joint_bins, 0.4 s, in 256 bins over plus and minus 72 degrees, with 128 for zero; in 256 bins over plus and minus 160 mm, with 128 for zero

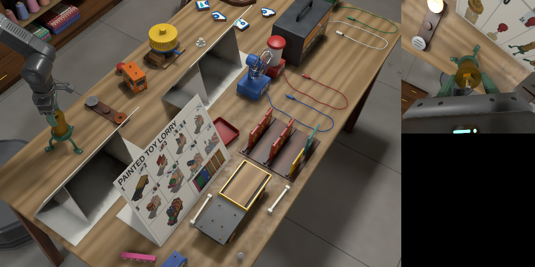R joints 16 35 94 0 51 164, 475 -191 167, -1 0 -100, 0 -100 0, 60. Torso joints 494. Base. Camera 887 -1203 1379, 6 59 -80, 100 -9 0

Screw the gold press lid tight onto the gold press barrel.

128 128 129 128 127 128 175 128 128 128 128
